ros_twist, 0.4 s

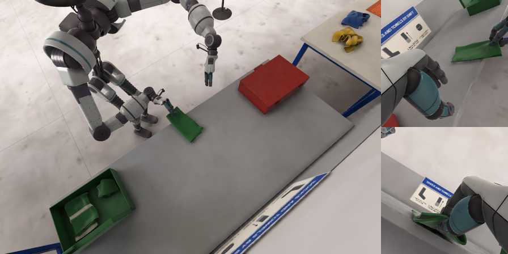R 566 -148 861, 77 -43 -48, 43 -22 88, 0, tips 21 44 155, 29 64 155, 6 63 155. L 752 107 975, 5 -17 -98, -24 96 -17, 48, tips 21 -24 154, 30 -92 155, 6 -93 155. Base. Camera 966 -697 1988, -20 38 -90, 95 32 -7

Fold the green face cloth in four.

right_twist: {linear: {x: -0.003, y: 0.002, z: 0.044}, angular: {x: 0.21, y: 0.35, z: 0.00}}
right_gripper: {position: 0.000}
right_thumb: {thumb_x: 0.000, thumb_y: 0.000, thumb_z: 0.000}
right_index: {index_x: 0.000, index_y: 0.000, index_z: 0.000}
right_middle: {middle_x: 0.000, middle_y: 0.000, middle_z: 0.000}
left_twist: {linear: {x: 0.000, y: 0.000, z: 0.000}, angular: {x: 0.00, y: 0.00, z: 0.00}}
left_gripper: {position: 0.049}
left_thumb: {thumb_x: 0.000, thumb_y: 0.000, thumb_z: 0.000}
left_index: {index_x: 0.000, index_y: 0.000, index_z: 0.000}
left_middle: {middle_x: 0.000, middle_y: 0.000, middle_z: 0.000}
cmd_vel: {linear: {x: 0.000, y: 0.000}, angular: {z: 0.000}}
